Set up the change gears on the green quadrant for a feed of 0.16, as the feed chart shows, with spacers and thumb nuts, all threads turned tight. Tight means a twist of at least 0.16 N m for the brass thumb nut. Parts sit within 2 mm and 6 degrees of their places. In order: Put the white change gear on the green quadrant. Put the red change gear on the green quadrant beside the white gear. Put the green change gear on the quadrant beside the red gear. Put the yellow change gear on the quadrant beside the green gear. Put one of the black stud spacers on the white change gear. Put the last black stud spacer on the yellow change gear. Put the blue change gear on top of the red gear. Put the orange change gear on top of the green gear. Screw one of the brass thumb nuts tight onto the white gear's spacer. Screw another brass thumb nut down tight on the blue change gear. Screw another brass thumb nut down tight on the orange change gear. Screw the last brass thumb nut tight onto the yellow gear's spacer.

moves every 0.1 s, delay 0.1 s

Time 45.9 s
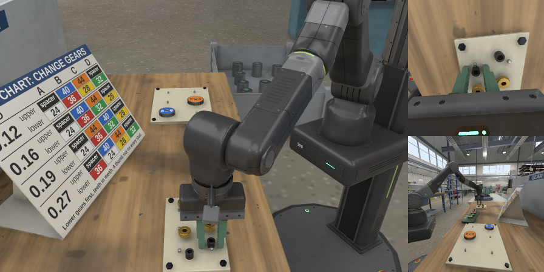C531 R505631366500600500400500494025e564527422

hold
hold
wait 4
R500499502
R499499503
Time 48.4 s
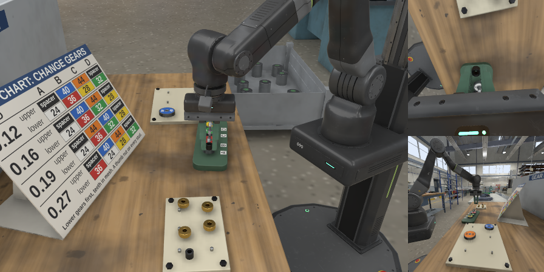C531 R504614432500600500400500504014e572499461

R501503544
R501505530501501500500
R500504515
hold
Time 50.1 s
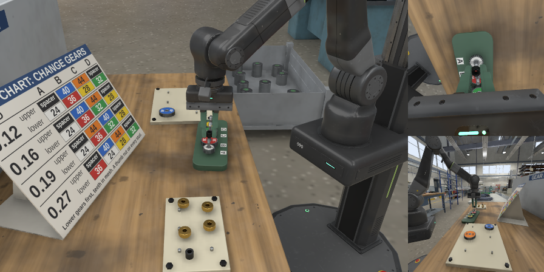C531 R504618445500600500400500505014e571499466

R501512500
R501513500
R501511500
R501508500
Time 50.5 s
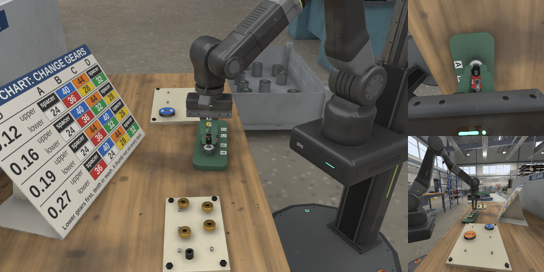C531 R504623445500600500400500505014e568500464

R501505500500500500510
R501502500500500500509
hold
hold
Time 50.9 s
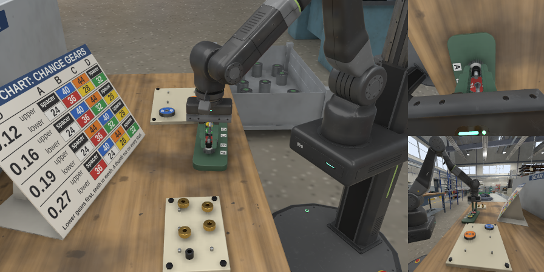C531 R504625445500600501400500505024e567501463

hold
hold
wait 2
R501488500
R501476498
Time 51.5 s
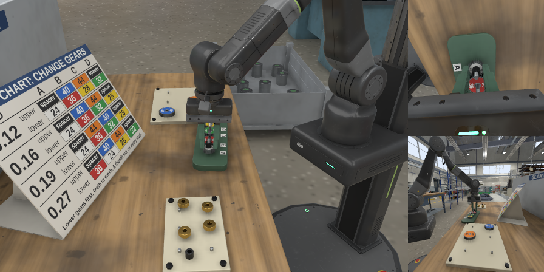C531 R504623445500600501400500505023e568500464

R500471485499499500500
R497472469500497500500
R495482455500494500500
R495494447500492500500
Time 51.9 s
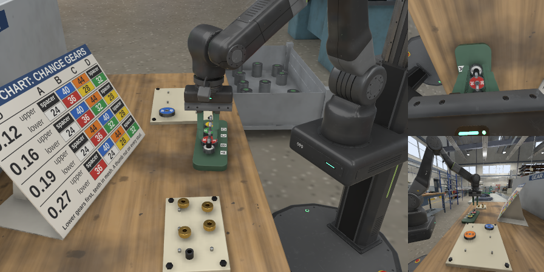C531 R503612433500600500400500500023e572499462

R495500444500492500500
R495501443500491500500
R495501443499491500500
R495501444499491500500
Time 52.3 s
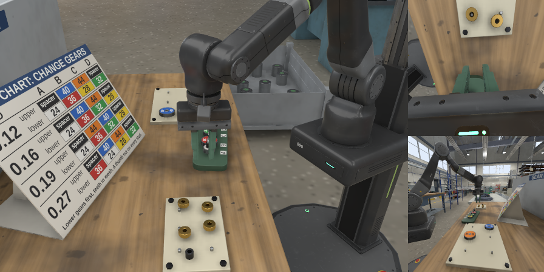C531 R500613407500600501401500487023e568506448

R495501444499491500500
R494501444499491500500
R494502444499491500500
R495503444500491500500
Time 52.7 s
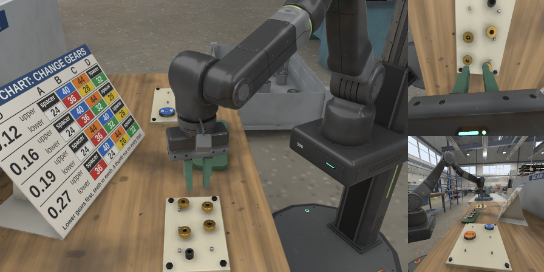C531 R497614382500600500404501473023e564517434

R495507447500492500500
R496511452499494501500
R497515466499496501500
R498516482
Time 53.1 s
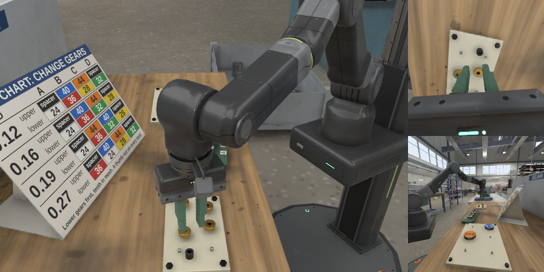C531 R495619361500600501407500464023e560531421

R499510493
hold
hold
hold
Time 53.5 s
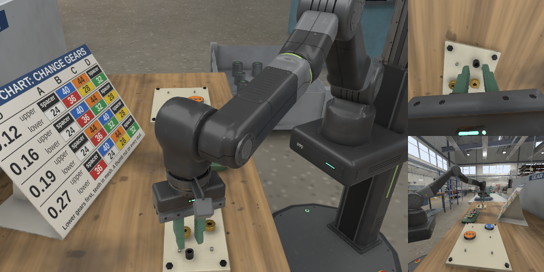C531 R495621359500600501407500464023e560533419

hold
hold
R500499502
R499499503
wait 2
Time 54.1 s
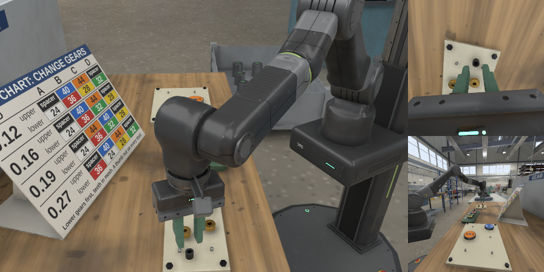C531 R495622360500600500407500464023e559533419

hold
R501509501
R501518501
R501519500
R501514501
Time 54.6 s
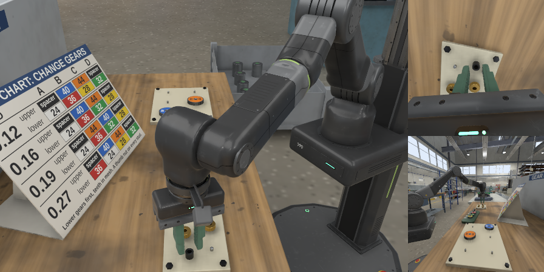C531 R495628360500600501407500464023e559535418

R501508501
R500504501
hold
hold
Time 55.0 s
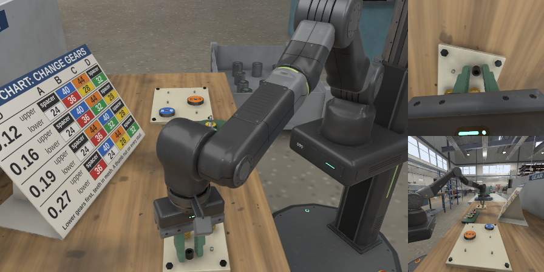C531 R495631360500600500407500464023e558536417

R500498502500500500485
hold
R501499501
hold
hold
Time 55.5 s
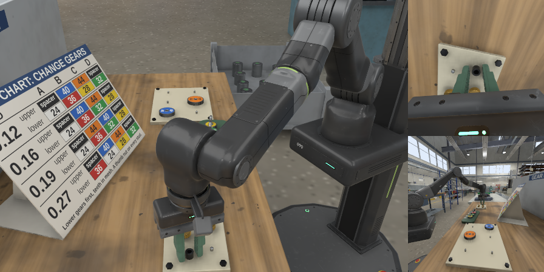C531 R495630360500600501407500464014e558536417

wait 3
R500489501
R500478503
R501467515499501500500
R503464529500502500500
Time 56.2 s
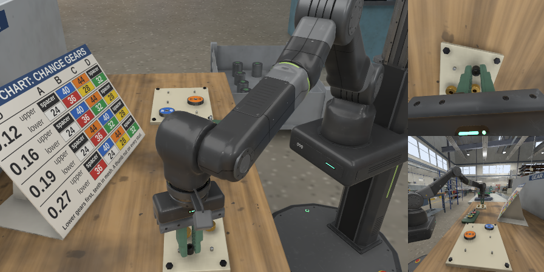C531 R495624361500600500407500464014e560531421

R504470544500504500500
R505482554500506499500
R505491560500507499500
R506496561500507500500
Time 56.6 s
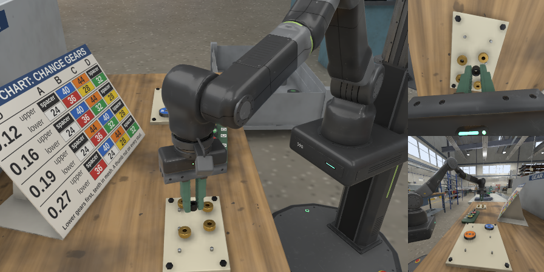C531 R497614381500600500404500471014e564516436

R506498561501507500500
R506499560501507500500
R505499560500507500500
R505499561500506500500
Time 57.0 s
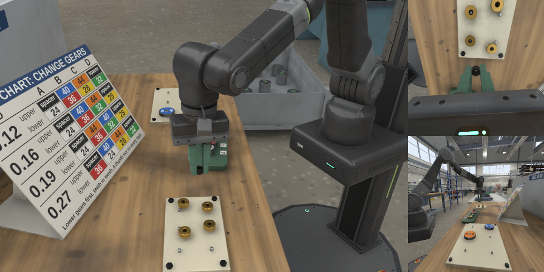C531 R499613407500600500402500481014e568505450

R506499561501506500500
R506499560501507500500
R506499560501507500500
R506499560500507500500
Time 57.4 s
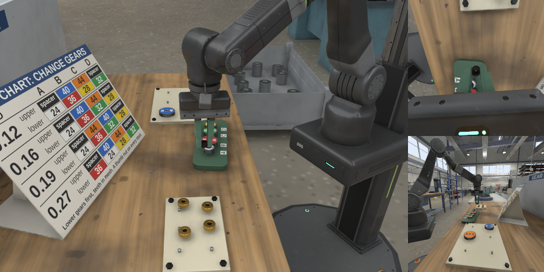C531 R502613434500600500400500491014e571499463

R506499560500507500500
R506499560501507500500
R505500559501506500500
R505501556501504500500
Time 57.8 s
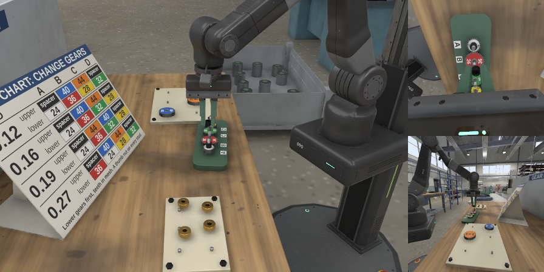C531 R504613460500600499400500502014e575495475

R504504544501502500500
R503505529
R502504514
R501501504
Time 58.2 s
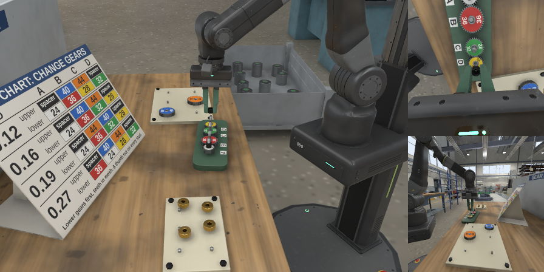C531 R506615477500600500400500505014e575495480

hold
hold
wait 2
R501500499
R501500498
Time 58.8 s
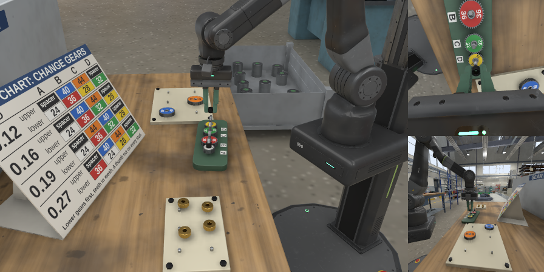C531 R506615477500600500400500505014e574495480

hold
R501499500
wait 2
R501501501
R501504501
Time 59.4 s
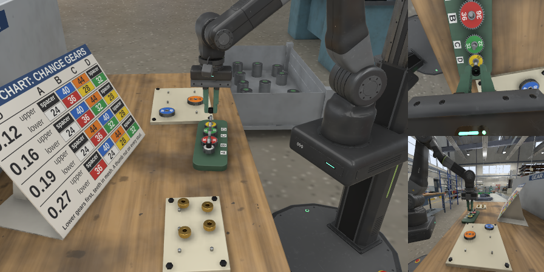C531 R506615477500600500400500505014e574495479

R501507500
R501509500
R501511500
R501512500
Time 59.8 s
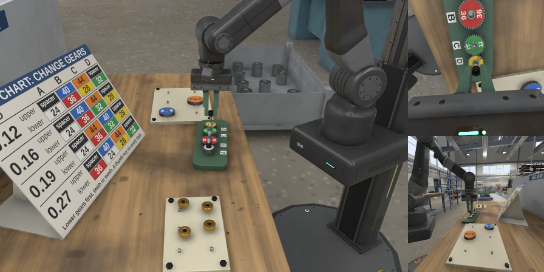C531 R506619477500600500400500505014e572496479

R501511500
R501510500
R501507500
R501504500500500500510
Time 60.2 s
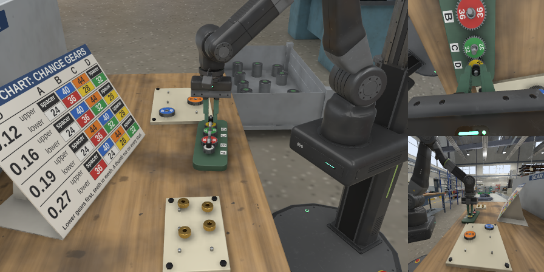C531 R506624477500600500400500505014e569497478

R501502500500500500509
hold
hold
hold
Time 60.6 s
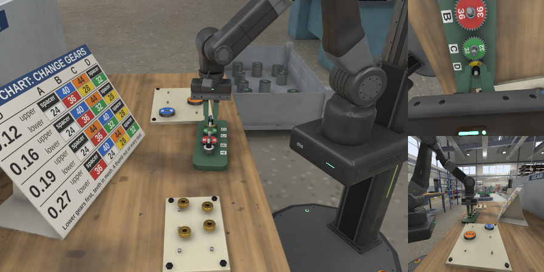C531 R506625477500600500400500505020e568498478

hold
hold
hold
R501489500
R499478502500500500539
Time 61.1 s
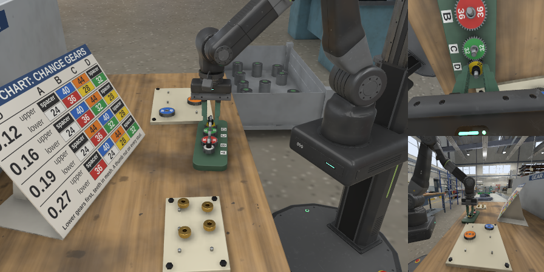C531 R506623477500600500400500505023e569497478

R490473509
R478474517
R468483525
R461494530
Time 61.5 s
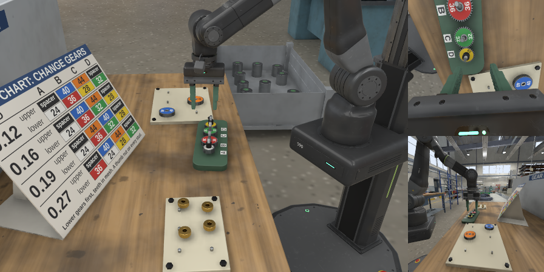C531 R497613484500600500400500505062e569497482

R457501532
R457504532
R460509531500501501500
R465513527
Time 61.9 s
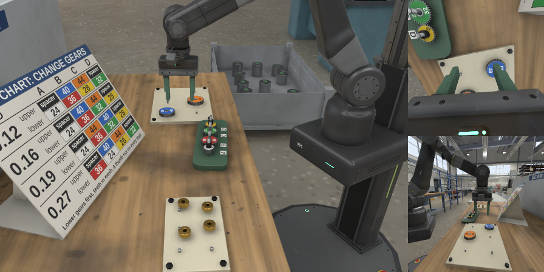C531 R478615498501600500400501505062e554505487

R476515519
R488515510
R496509504
hold
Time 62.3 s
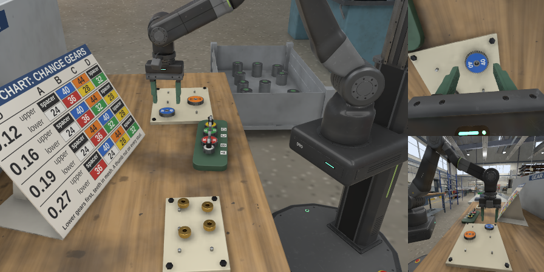C531 R471621504500600500400500506062e546510489

hold
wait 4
R502499499
hold
hold
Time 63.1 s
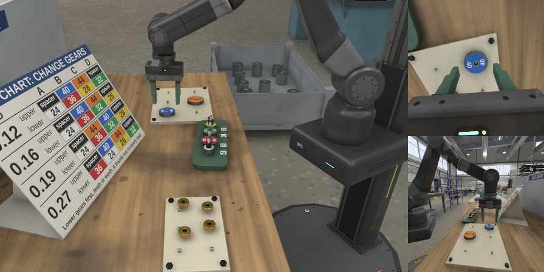C531 R471621504500600500400500506062e546510489

hold
R501509500
R501519500
R500520500
R501514500
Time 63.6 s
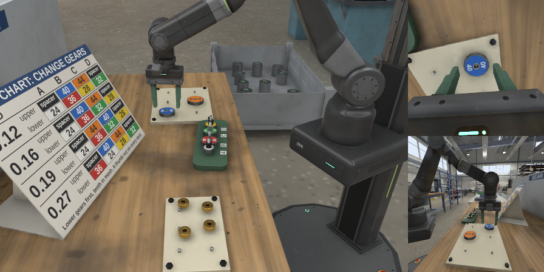C531 R471627504500600500400500506062e543513489

R502508500
R502504500
hold
hold
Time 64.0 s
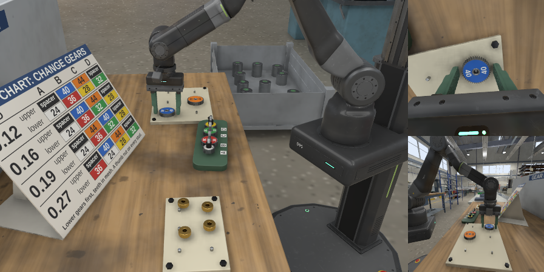C531 R471631504500600500400500506062e541514489

R501499499500500500482
hold
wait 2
R501499500
hold
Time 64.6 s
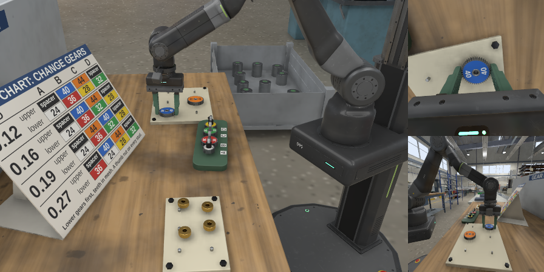C531 R471631504500600500400500506052e541514489

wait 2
R501490500500500500490
R502479498
R508468490
R514464481
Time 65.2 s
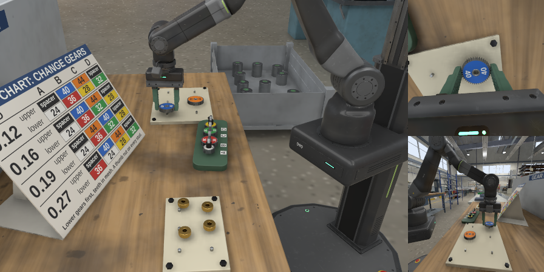C531 R472623502500600500400500506052e546510488

R523470469
R529480459
R532489454
R533495453
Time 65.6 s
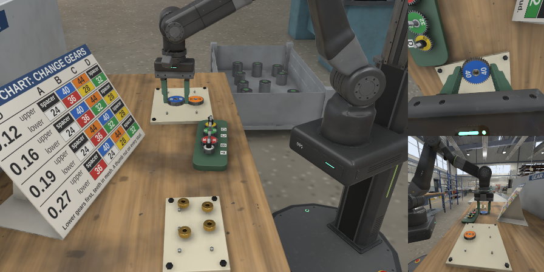C531 R483614486500600500400500506052e559502481

R534498453500500500500
R534498453
R533499454
R530501458
